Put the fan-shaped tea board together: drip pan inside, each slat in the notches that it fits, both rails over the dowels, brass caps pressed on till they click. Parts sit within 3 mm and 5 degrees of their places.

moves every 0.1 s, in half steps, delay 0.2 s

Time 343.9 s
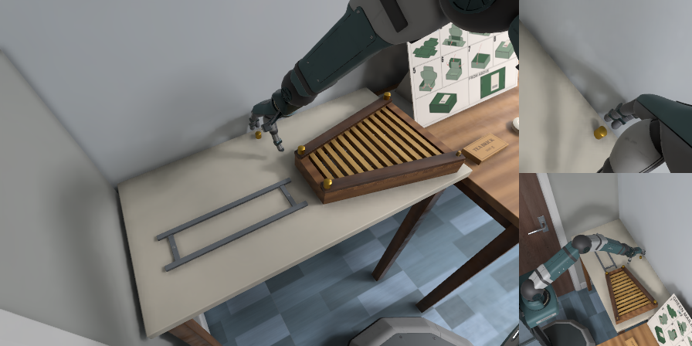C551 R497643396500600500441500581096t515488623i524606624m506606625e555529323

R500516500
R500516500
hold
hold
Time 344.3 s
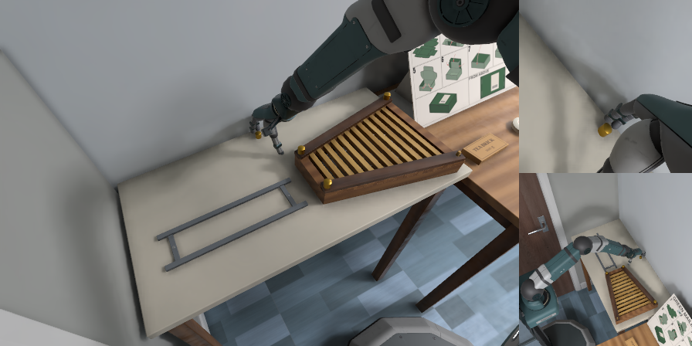C551 R497647396500600500441500581096t515488623i524606624m506606625e555532324

hold
Rt500508502i499492502m500494500
Rt500514502i499483502m500488500
Rt500514501i500485501m500488500
Ri500489499m500488500
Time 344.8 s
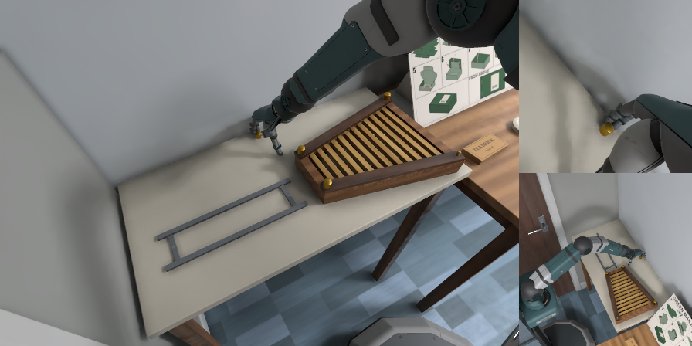C551 R497647396500600500441500581090t515494624i524598626m506600625e554533325

Ri500491499m500488500
Ri500488500m500488500
Rt500502498i500487500m500488500
Rt500509499i500488500m500488500
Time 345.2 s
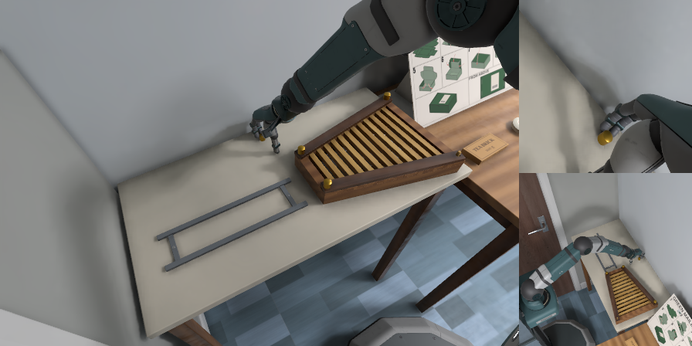C551 R497647396500600500441500581066t515505626i524584625m506587625e554533325

Rt500512500i500495500m500488500
Rt500512500i500495500m500495500
Rt500511500i500496500m500495500
Rt500503500i500499500m500499500
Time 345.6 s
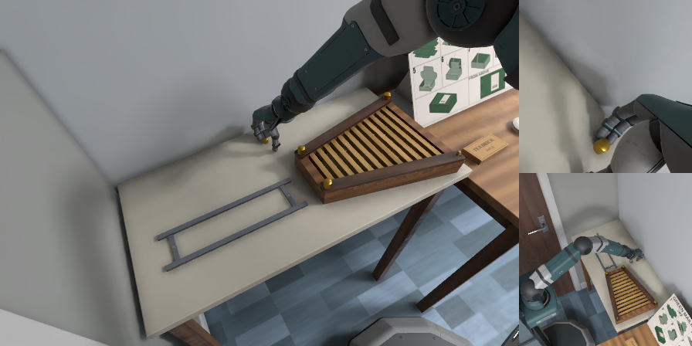C551 R497647396500600500441500581044t515513624i524572625m506572625e554533325

Rt500503500i500498500m500496500
Rt500504500i500499500m500499500
Rt500505500
Rt500502500m500499500
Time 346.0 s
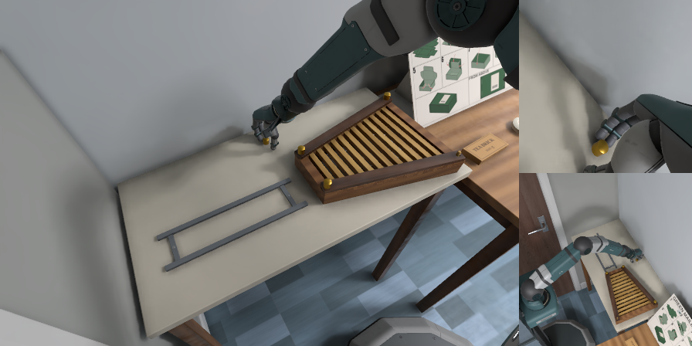C551 R497647396500600500441500581034t515520624i524569625m506569625e554533325

Rt500506499i500497500m500497499
Rt500502500i500499500m500499500
Ri500501500m500501500
hold
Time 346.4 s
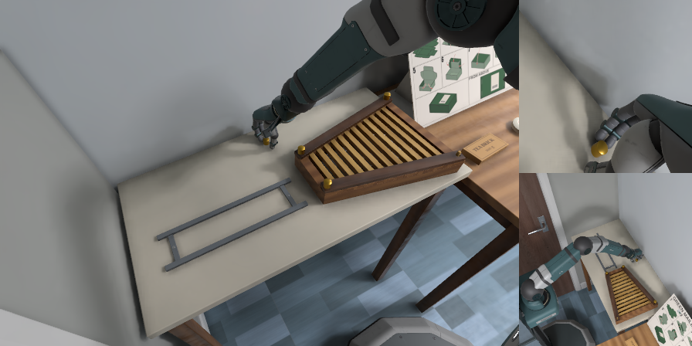C551 R497647396500600500441500581027t515525624i524567625m506567625e554533325

hold
R500502503
R497502507
R497502510
R499502508
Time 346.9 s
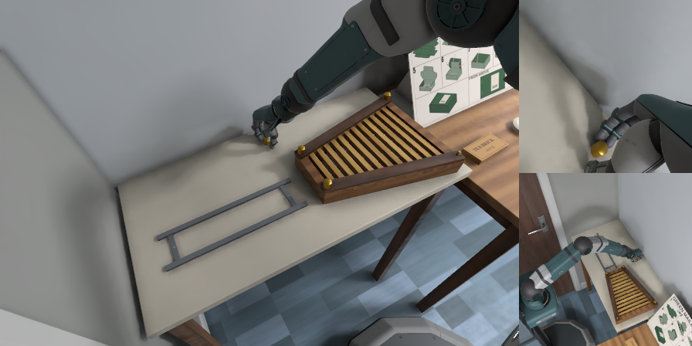C551 R497648396500600500441500581028t515525624i524569625m506569625e554533325

R500502503500500500500
hold
hold
Rt500505500i500495500m500495500
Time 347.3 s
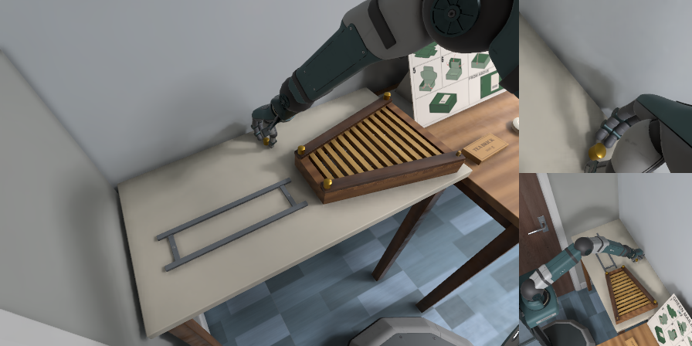C551 R496648398500600500441500581028t515525624i524569625m506569625e554535325

hold
Rt500505500i500495500m500495500
Rt500504500i500495500m500495500
Rt500504500i500495500m500495500
Rt500504500i500495500m500495500
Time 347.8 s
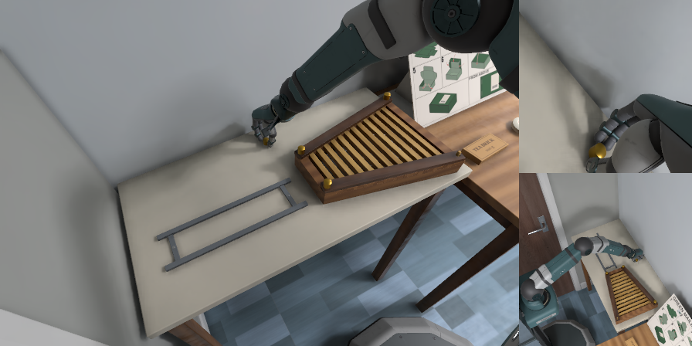C551 R496648398500600500441500581019t516530624i524564625m506564625e554535325

Rt500502500m500495500
Rt500499500i500500499m500495500
Rt500503499i500498499m500499499
Rt500509497i499496499m500498498
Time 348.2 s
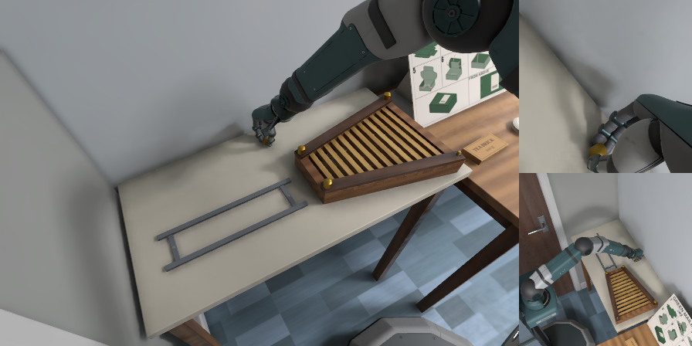C551 R496648398500600500441500581012t515532625i524560626m506558626e554535325

Rt501513497i499495499m500498498
Rt500509498
Rt501509497i499495498m500496498
Ri499494498
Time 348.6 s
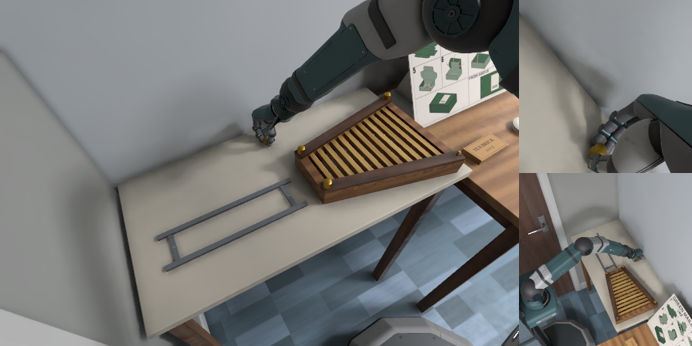C551 R496648398500600500441500581010t515534624i524559625m506558625e554535325

hold
Rt500509497
hold
R500494500t500510497
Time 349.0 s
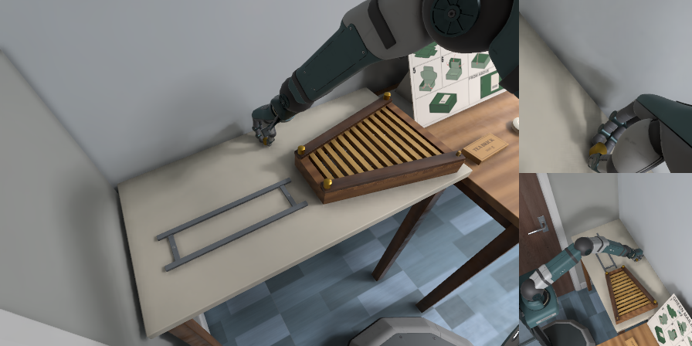C551 R496648398500600500441500581009t516534624i524559625m506558625e554535325

R500486500
R500474500i499494498
R500462500t501511497m500495498
R500446500i498493498
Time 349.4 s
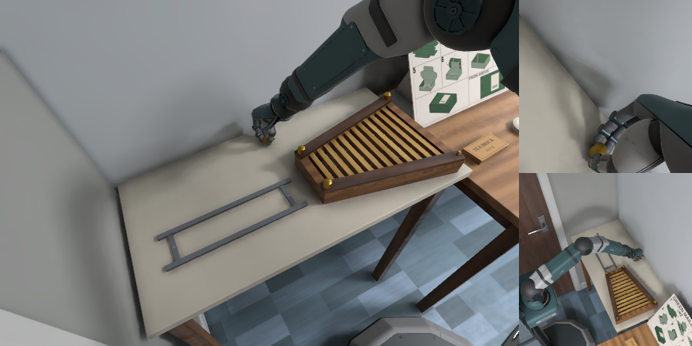C551 R496647398500600500441500581009t515534624i524559625m506558625e554534325

R500428500
R504424499
R510430497500502500500t501512497
R527450493498506501500
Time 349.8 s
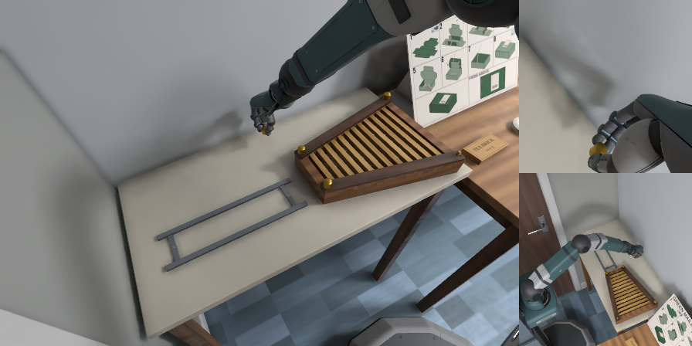C551 R496634398500600500441500581009t515534624i524559625m506558625e557523322

R550472487498508501500t501512496
R572490481498512501500i499492497
R589498476497516502500
R601500473497518502500
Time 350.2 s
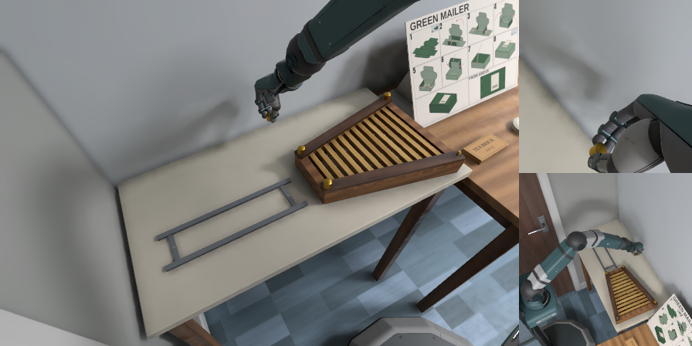C551 R502625396499600500444500583009t515534624i524559625m506558625e560516319

R604500470497518502500
R607500471498520504500
R608500472498520501500
R608500472498518501500
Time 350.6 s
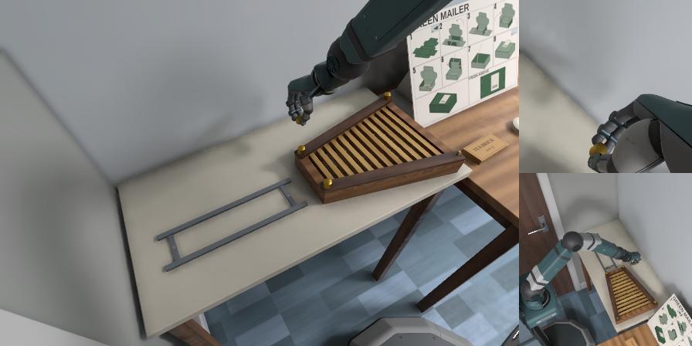C551 R522625390497600498454500589009t515534624i524558625m506558625e569506317

R607500471498520501500
R608500470498520501500
R610500471499520498500
R608502472499520498500
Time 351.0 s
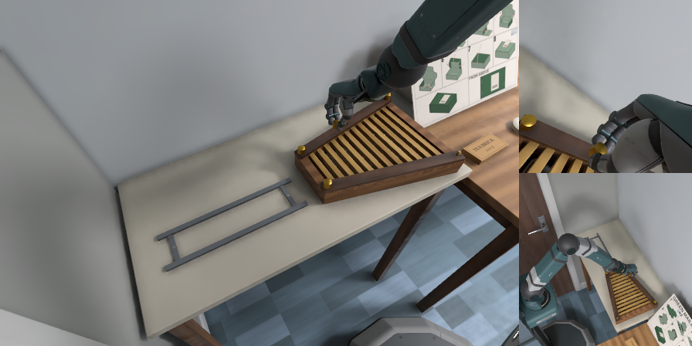C551 R544625384494600499468499595009t515534624i524558625m506558625e579499314

R608502472499520498500
R610500471499520498500
R610498471500520497500
R608500472500520497500
